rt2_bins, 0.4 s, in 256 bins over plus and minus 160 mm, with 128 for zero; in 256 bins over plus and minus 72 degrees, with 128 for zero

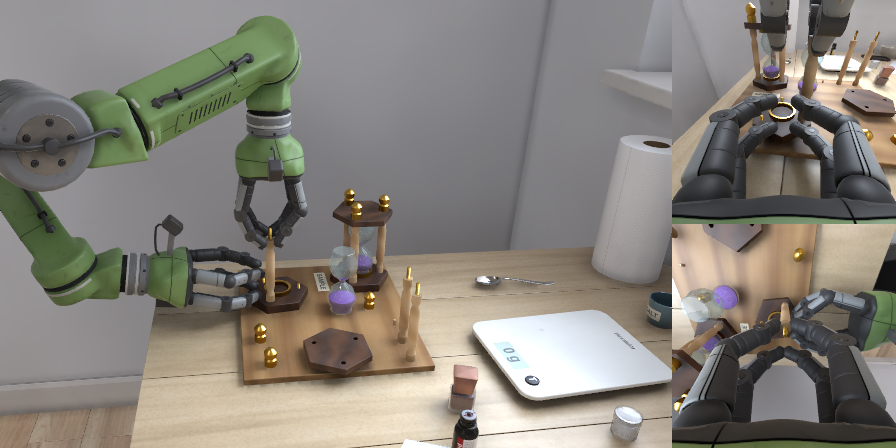R 465 78 127, 0 0 -100, -100 -6 0, 7, tips 18 -9 146, 18 14 146, -18 5 145, -18 -6 145. L 437 85 49, 98 11 -16, 11 -99 1, 13, tips 18 15 146, 18 -15 146, -18 -15 147, -18 15 146. Base. Camera 414 -733 506, 16 90 -41, 99 -16 4

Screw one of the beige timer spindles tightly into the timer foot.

0 138 123 128 129 128 45 255 128 128 128 128 128 128 128 128 128 128 128 128 128 128 128 128 128 128 227 128 128 128 128 128 128 128 128 128 128 128 128 128 128 128
